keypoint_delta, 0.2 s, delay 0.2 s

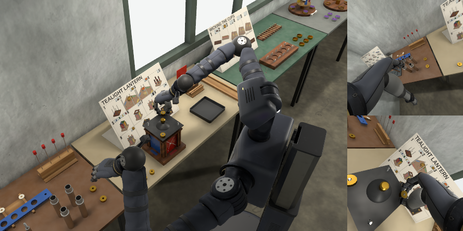R -53 1098 1138, 1 100 0, -97 1 25, 16, tips 16 30 125, 24 61 126, 6 62 125, -10 40 58, -21 40 52. L -205 939 640, 0 100 0, 90 0 -44, 96, tips 15 12 123, 21 -106 124, 4 -106 125, -13 -107 122, -28 -104 102. Base. Camera 1287, 0 70 71, 100 0 0

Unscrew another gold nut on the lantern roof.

R501499502483500517513499484t500514496i498492497m500494498r500503498l500501499 L500500501500500499500500499 B500500500
